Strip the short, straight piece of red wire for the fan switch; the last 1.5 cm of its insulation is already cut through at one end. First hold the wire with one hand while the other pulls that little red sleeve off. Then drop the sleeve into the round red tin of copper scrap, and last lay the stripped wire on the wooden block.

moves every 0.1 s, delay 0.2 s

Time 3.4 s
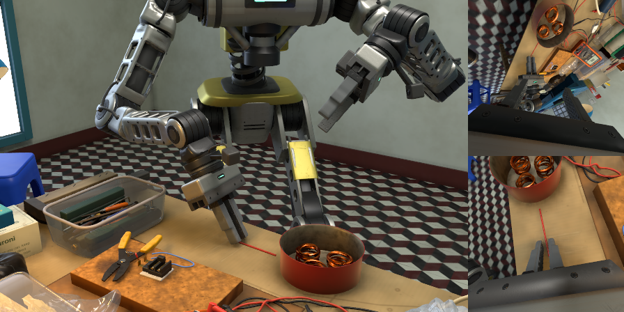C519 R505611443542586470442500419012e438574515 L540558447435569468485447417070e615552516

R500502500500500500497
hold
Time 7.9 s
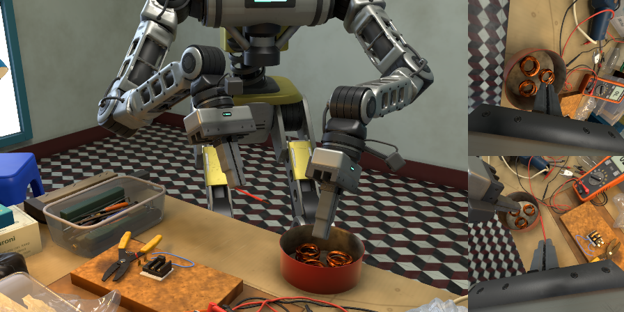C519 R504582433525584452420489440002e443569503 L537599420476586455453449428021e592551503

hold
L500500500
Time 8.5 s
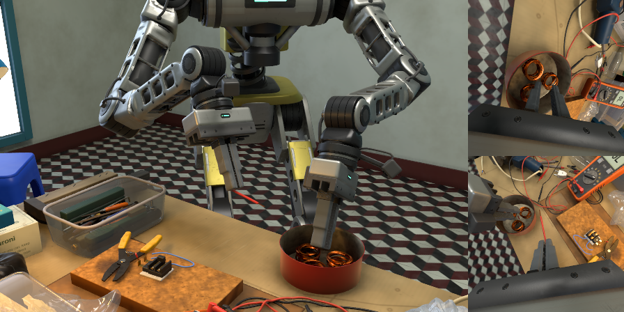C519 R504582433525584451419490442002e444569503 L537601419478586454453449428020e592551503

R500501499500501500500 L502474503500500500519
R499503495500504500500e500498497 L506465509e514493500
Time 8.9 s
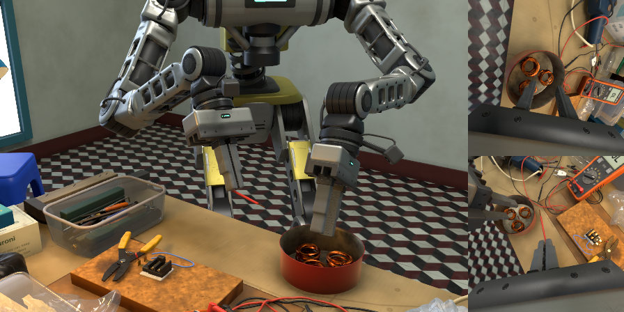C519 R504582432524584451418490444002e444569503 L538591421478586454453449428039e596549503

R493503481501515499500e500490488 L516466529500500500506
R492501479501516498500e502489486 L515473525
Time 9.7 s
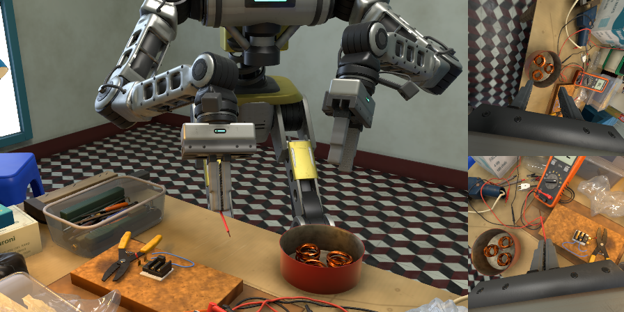C519 R497584414503584446401496488002e446559491 L546573435478586454453449428050e609546507

R494513484501517498500e509490490
R495516487501517498500e510492491
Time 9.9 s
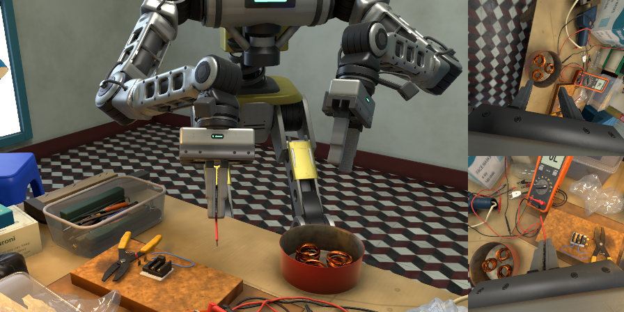C519 R496585410497584447400497501002e448556488 L546573435478586454453449428050e609546507

R495519490500516499500e510494493
R496521493500516499500e510495494
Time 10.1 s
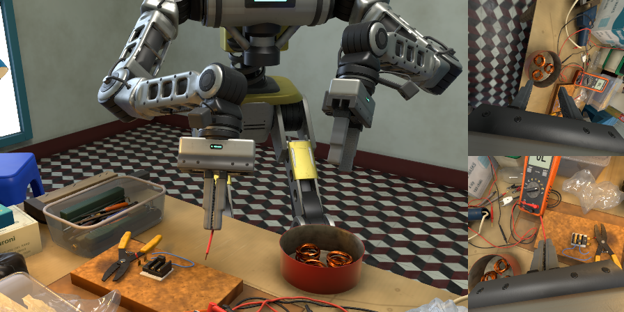C519 R495589407491585448401498514002e450554486 L546573435478586454453449428050e609546507

R497522496501515498500e510496495
R499524497501509498500e507497497
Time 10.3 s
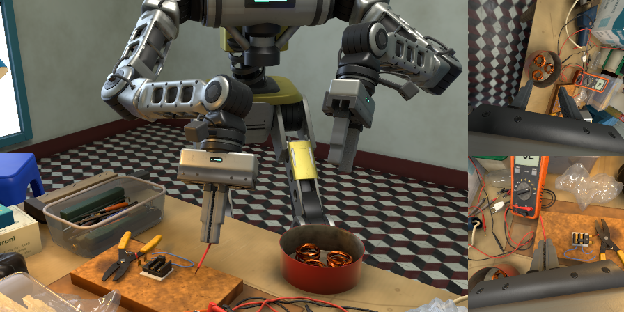C519 R494594405485585450404499527002e452553485 L546573435478586454453449428050e609546507

R499525498e503498498
R499521499e500499499
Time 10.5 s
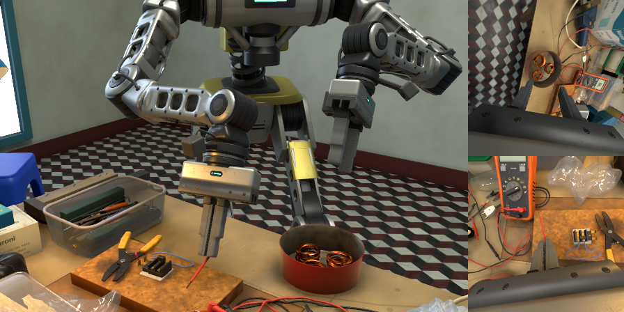C519 R493599405483586452406500534002e454552484 L546573435478586454453449428050e609546507

R500514500500500500518e500500499
R500507500e500500500
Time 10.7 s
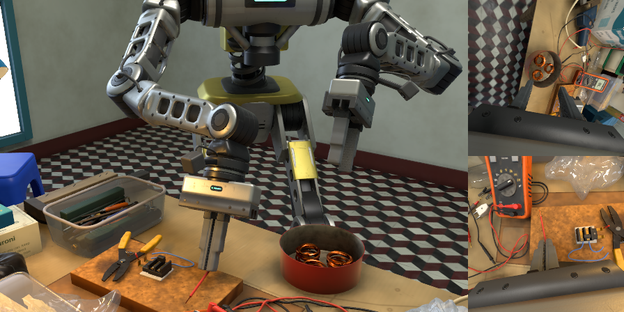C519 R493604404483586452406500534002e454552484 L546573435478586454453449428050e609546507

hold
hold
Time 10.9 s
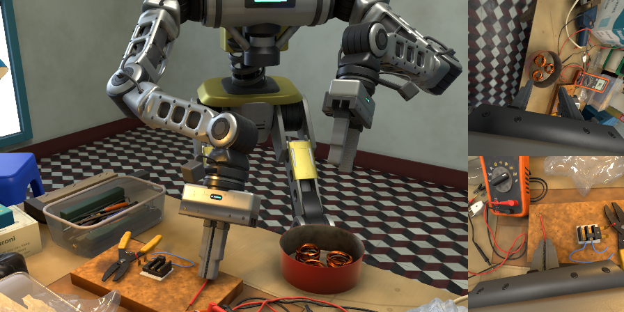C519 R493605404482586452406500534002e455552484 L546573435478586454453449428050e609546507

hold
hold
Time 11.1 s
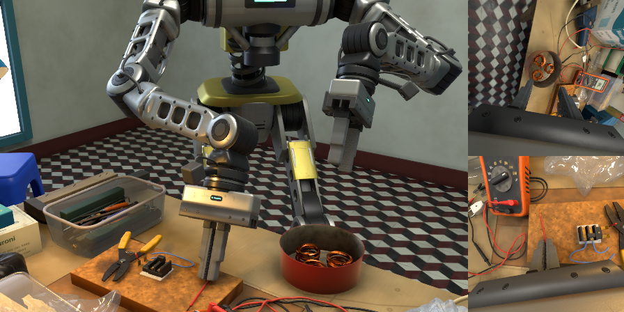C519 R493605404482586452406500534020e455552484 L546573435478586454453449428050e609546507

hold
hold
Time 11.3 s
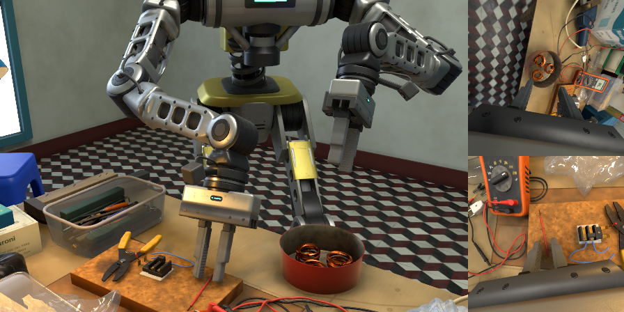C519 R493605404483586452406500534020e455552484 L546573435478586454453449428050e609546507

R499491501e495493497
R498481502500500500510e488486494
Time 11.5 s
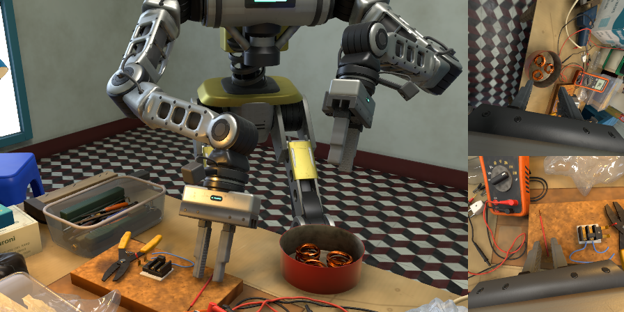C519 R493605404483586452406500534020e455552484 L546573435478586454453449428050e609546507

R494472507e480481494
R491470513500500500512e476483497
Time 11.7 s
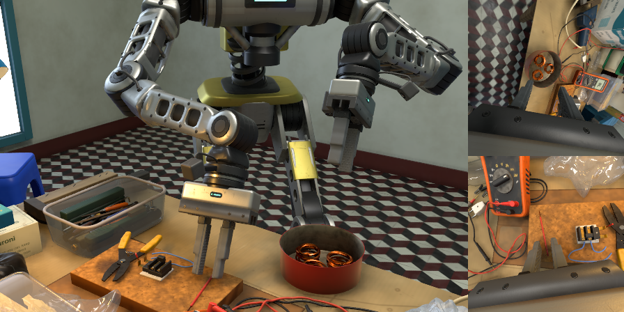C519 R493601405483586451406500534028e452549483 L546573435478586454453449428050e609546507

R488469517
R488471518500500500510
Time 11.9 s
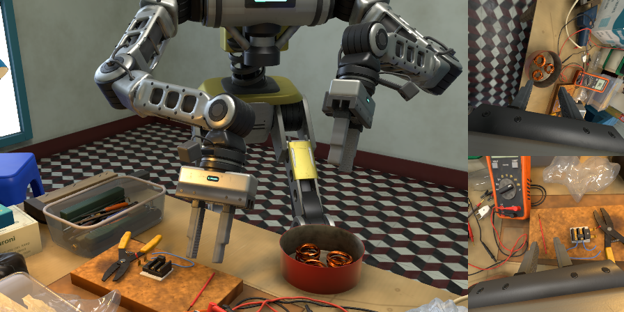C519 R491595407483586451406500534040e447545482 L546573435478586454453449428050e609546507

R489475515
R492481511
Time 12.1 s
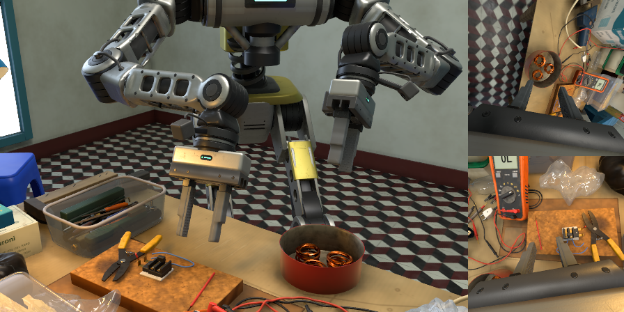C519 R488588412483585451406500534050e441544483 L546573435478586454453449428050e609546507

R496490506
hold
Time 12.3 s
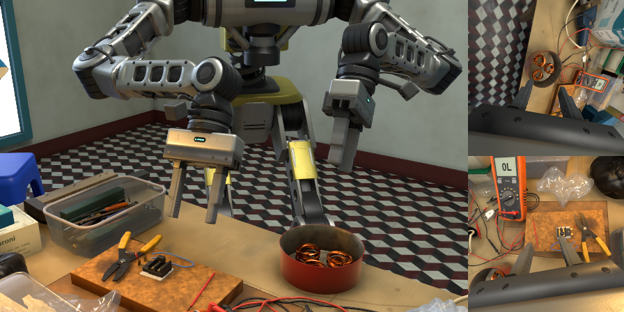C519 R486584414483585451406501534050e438542484 L546573435478586454453449428050e609546507

hold
hold
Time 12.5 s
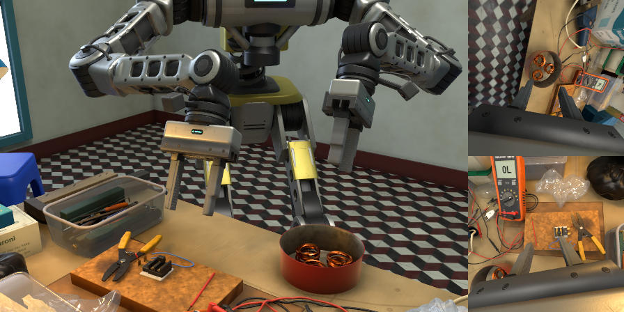C519 R486583415483586451406500534050e438542484 L546573435478586454453449428050e609546507

hold
R500500500
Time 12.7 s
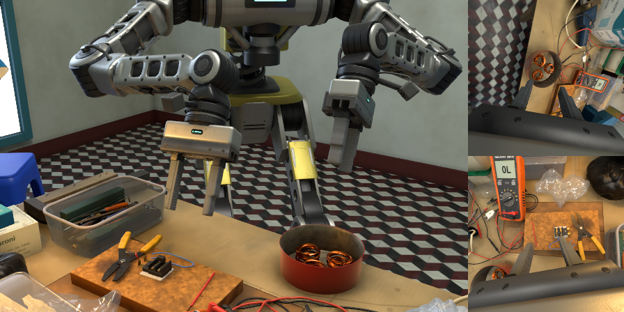C519 R486583415483586451406500534050e438542484 L546573435478586454453449428050e609546507

hold
hold
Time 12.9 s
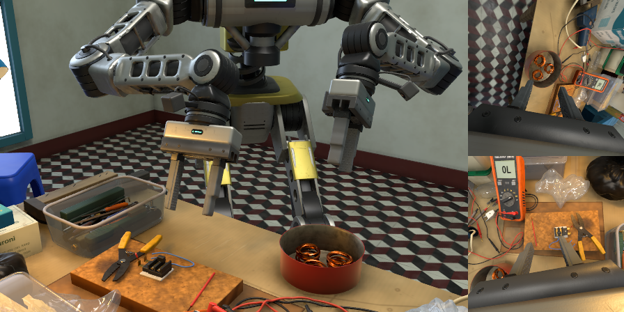C519 R486583415483586451406500534050e438542484 L546573435478586454453449428050e609546507

hold
hold
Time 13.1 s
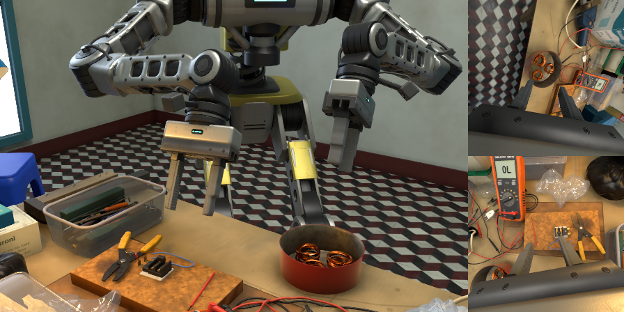C519 R486583415483586451406500534050e438542484 L546573435478586454453449428050e609546507

hold
hold
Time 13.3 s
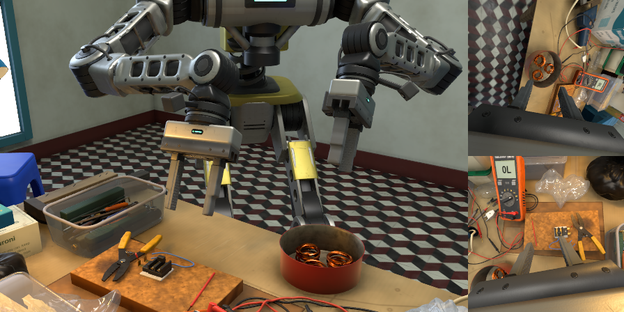C519 R486583415483586451406500534050e438542484 L546573435478586454453449428050e609546507

done
